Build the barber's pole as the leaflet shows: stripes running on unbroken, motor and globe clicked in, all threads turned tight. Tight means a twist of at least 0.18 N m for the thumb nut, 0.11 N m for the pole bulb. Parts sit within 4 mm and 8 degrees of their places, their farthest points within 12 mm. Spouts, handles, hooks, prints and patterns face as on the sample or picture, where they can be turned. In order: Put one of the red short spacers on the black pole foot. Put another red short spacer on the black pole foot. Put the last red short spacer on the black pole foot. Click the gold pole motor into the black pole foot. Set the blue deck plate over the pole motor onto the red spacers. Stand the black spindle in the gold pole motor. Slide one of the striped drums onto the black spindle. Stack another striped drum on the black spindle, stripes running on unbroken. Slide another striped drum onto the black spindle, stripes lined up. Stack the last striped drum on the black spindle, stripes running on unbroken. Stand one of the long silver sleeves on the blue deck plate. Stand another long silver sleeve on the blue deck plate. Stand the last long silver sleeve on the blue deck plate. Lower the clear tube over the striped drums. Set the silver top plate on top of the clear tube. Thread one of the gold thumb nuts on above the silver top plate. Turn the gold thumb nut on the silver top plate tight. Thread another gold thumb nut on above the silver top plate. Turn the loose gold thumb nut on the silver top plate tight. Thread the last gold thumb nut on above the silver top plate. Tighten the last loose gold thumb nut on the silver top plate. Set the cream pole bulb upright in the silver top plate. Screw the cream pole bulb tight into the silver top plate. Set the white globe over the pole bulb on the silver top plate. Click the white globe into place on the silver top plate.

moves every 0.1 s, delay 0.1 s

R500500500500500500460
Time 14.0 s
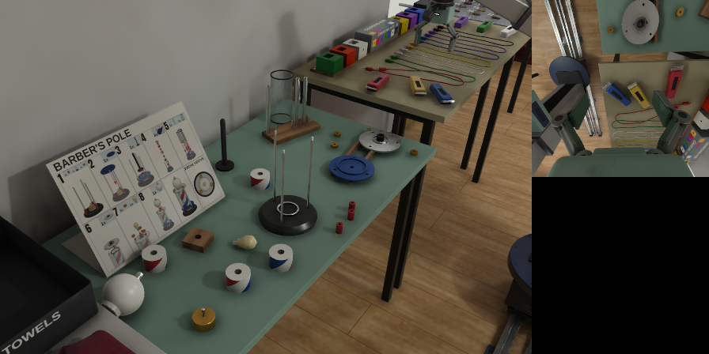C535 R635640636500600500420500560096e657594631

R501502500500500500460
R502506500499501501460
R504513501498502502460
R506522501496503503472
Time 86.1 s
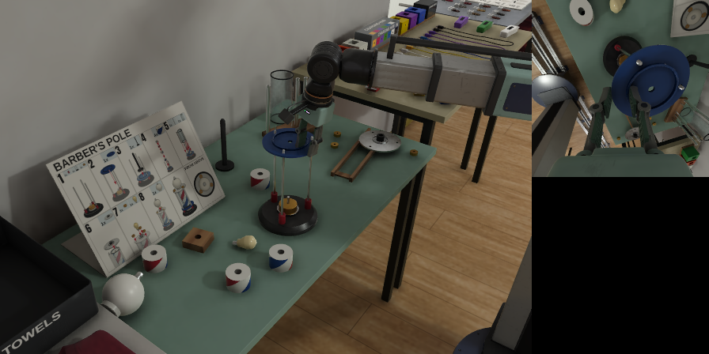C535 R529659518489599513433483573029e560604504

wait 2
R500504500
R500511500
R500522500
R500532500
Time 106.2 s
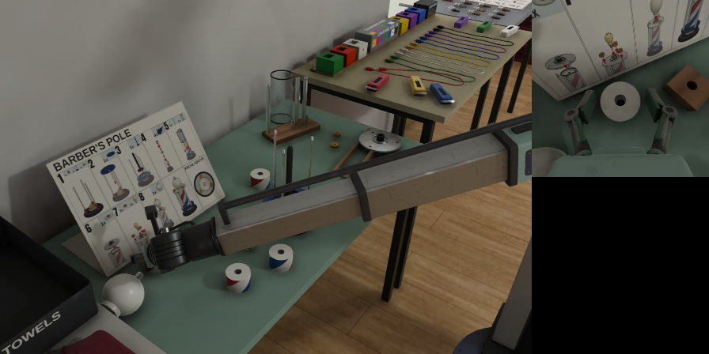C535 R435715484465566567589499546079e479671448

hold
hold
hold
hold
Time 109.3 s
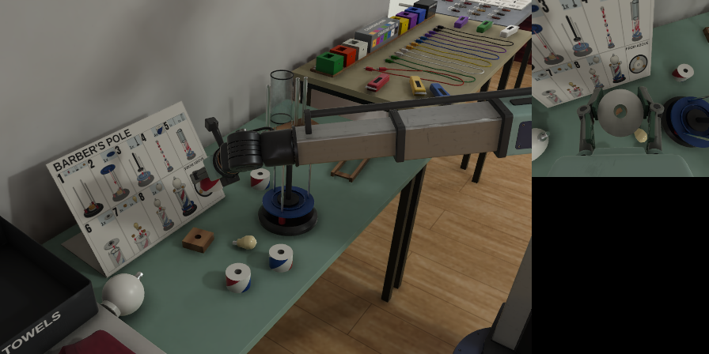C535 R471670508457566562582500557056e520630472

R555463533500496500500
R554463532500496500500
R555464533501496500500
R555465533501496500500
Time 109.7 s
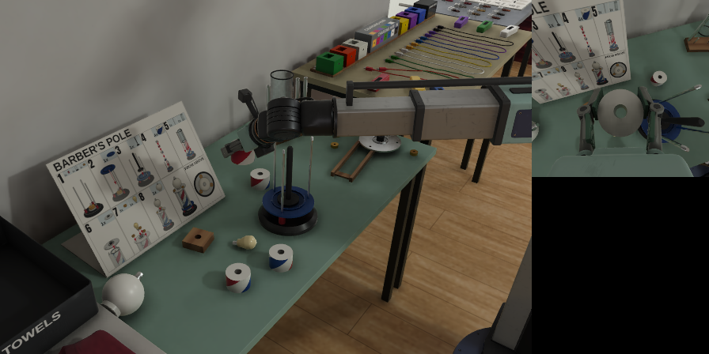C535 R489658518454566560579500561056e540619482

R557469534501496500500
R553482531500497500500
R545502526500498500500
R531518519
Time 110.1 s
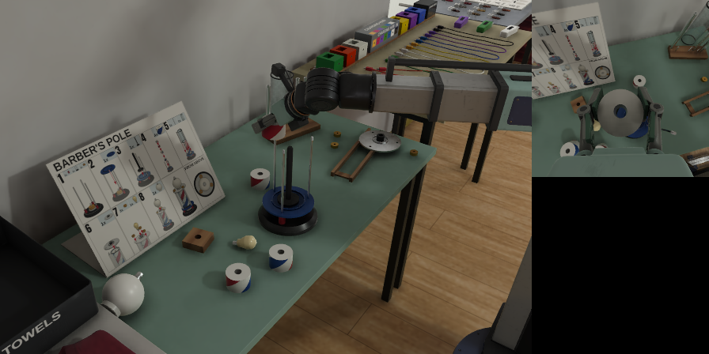C535 R508647528451565558576499564056e560610491

R517524511
R507519505
hold
hold
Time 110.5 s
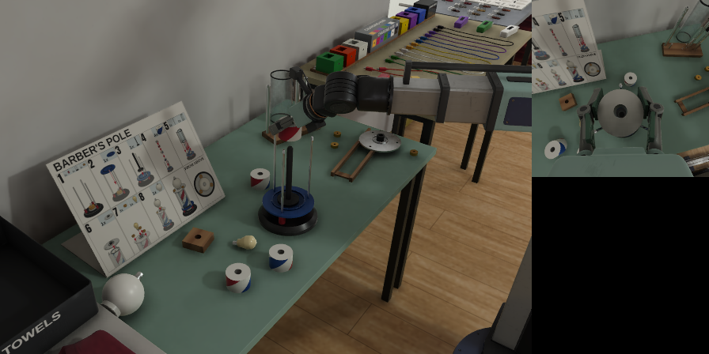C535 R516653533451565558576500565056e568615495

R500501499
hold
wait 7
R500505500500499500500
R501510500
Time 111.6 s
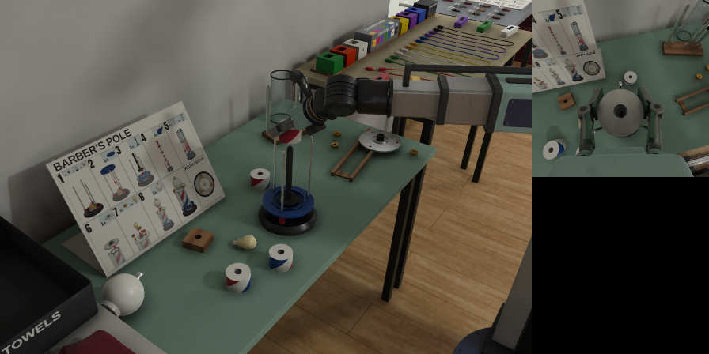C535 R516654533451565558576499565056e568616495

R501515500
R501517499
R500517499
R500518499
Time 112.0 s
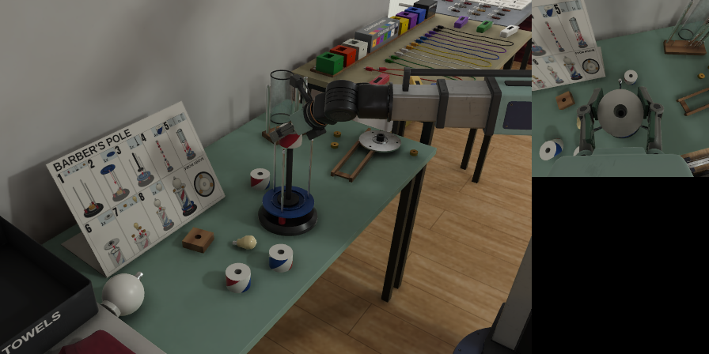C535 R516658533451565557575499566056e569619495

R500524500
R500531500
R500541500
R500546500
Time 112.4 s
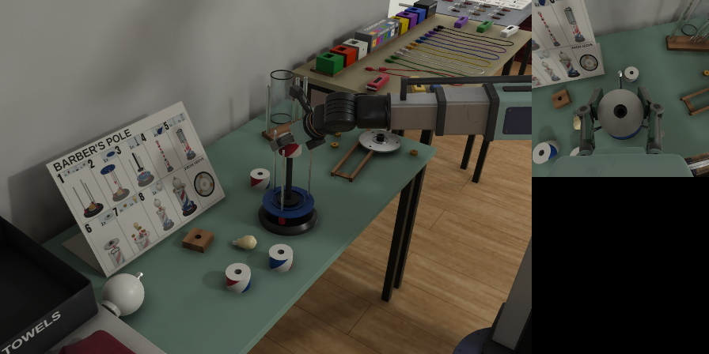C535 R516665532451565557575499566056e569625495

R500550500
R500551500
R500551500
R501550500
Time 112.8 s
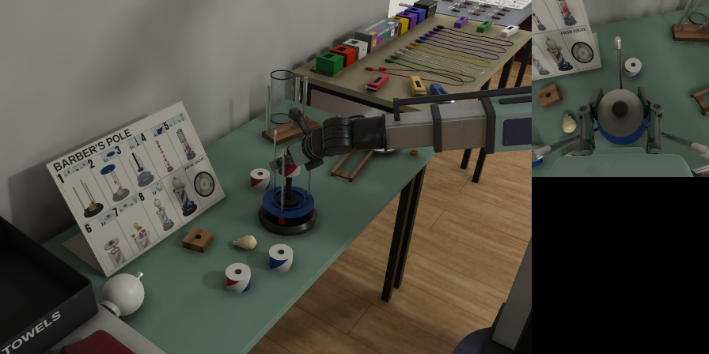C535 R516681532450565558575499566056e568638495

R501544500
R501538500
R500527500
R500519500
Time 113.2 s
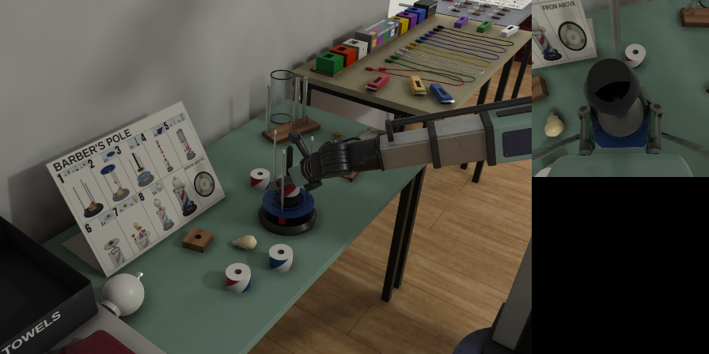C535 R516696532450565557575499566056e568651495

hold
hold
R500501500
hold
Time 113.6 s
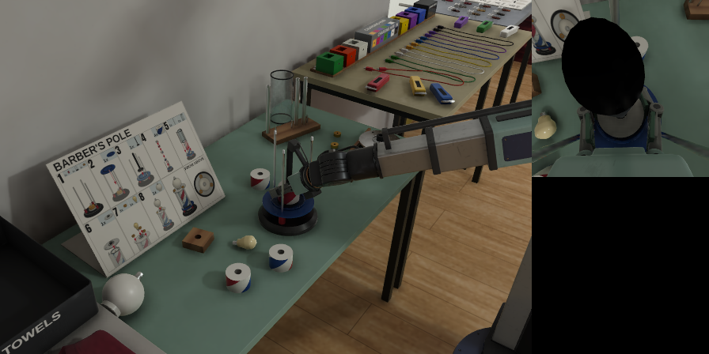C535 R516701533451565557575499566055e567655496

hold
R500500500500500500510
R500500500500500500508
hold
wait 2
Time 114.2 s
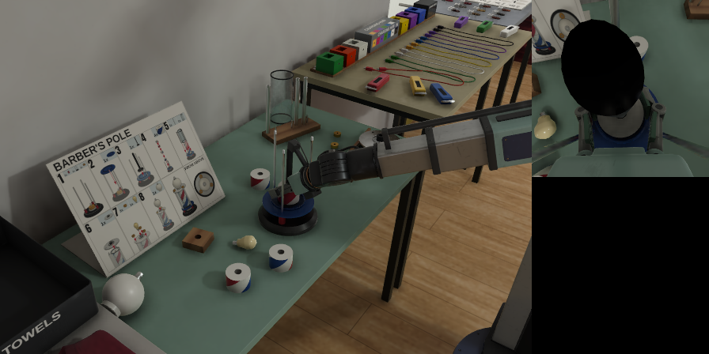C535 R516701533451565557575499566064e567655496

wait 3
R500497500
R500492500
R500482499
R500470499
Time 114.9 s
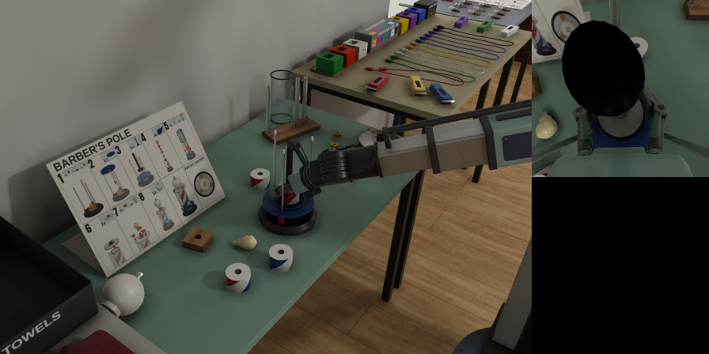C535 R516699533451565557575499566064e567655496

R500456500
R500443500
R500434500
R500429500
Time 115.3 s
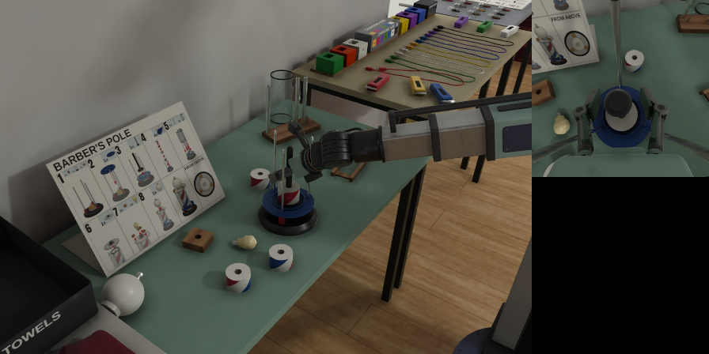C535 R516685532451566557575500566064e568644495

R500429498
R500429496
R499439483498500498500
R498456463495501495500
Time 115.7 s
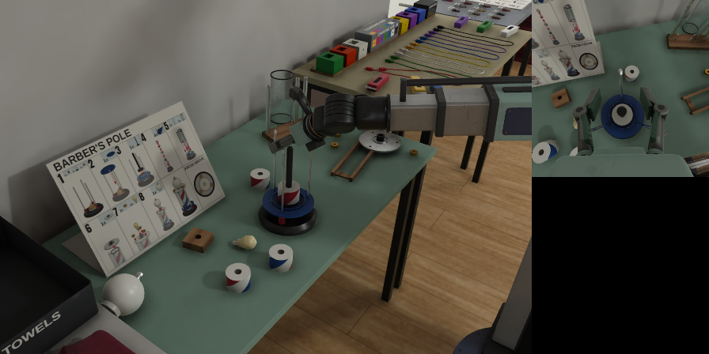C535 R516662532451566557575500566064e569625495

R496475444490501491500
R496490432486502487500
R496499428483502485500
R496506427481502484500
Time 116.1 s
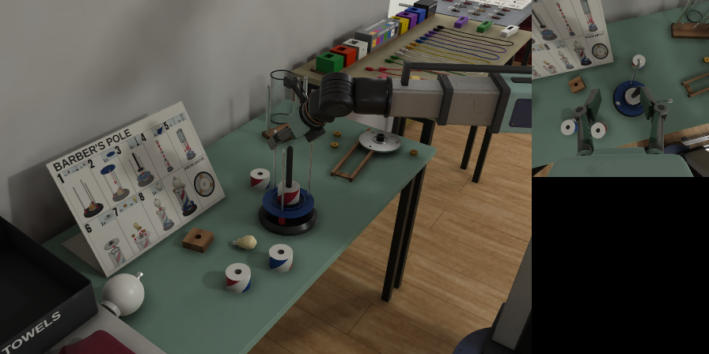C535 R515653514459576550576499565064e564611486

R496516430481503484500
R497528435480503483500
R498542445480503483500
R499555457480502483500
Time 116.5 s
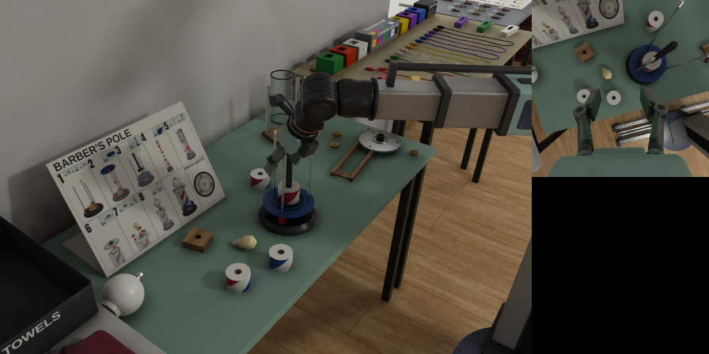C535 R513658492474591533578499562064e554607474

R500564472480502484500
R501570484479503484500
R501569493481503486500
R501564498485502489500
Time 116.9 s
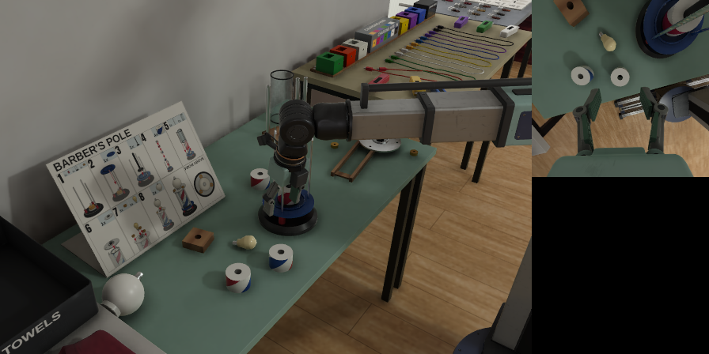C535 R513679483492599512580499560064e544618474

R501553499490501493500
R501539500
R500524500
hold
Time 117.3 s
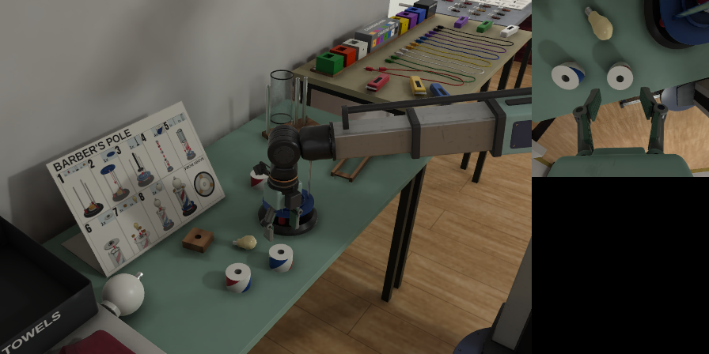C535 R513695482500600500581500559064e538634481

R500504500
hold
hold
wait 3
R500504500500500500515
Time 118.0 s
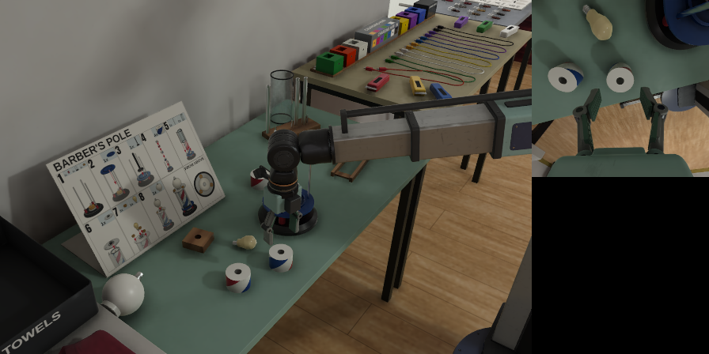C535 R513697482500600500581500559064e538636481

R500510500
R500520499
R500527499
R500529499
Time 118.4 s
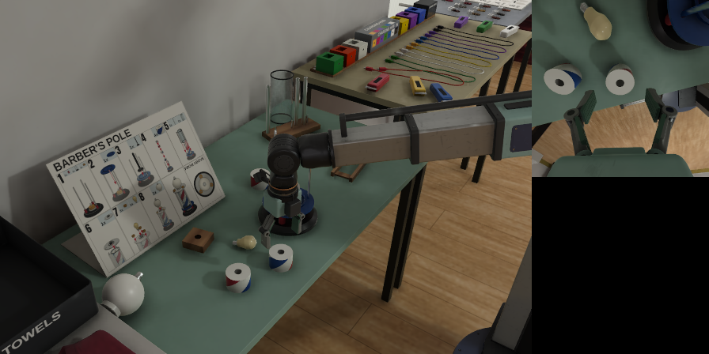C535 R513701482500600500581500559079e538639481

R500526500
R500521500
R500515500
R500510500
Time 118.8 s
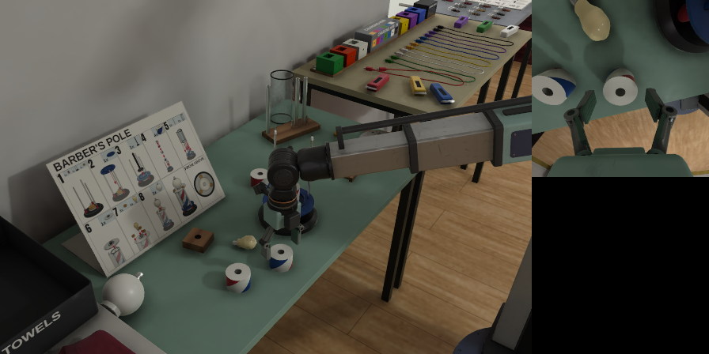C535 R513709482500600500581500559079e538646481

hold
hold
hold
R500500500500500500469
hold
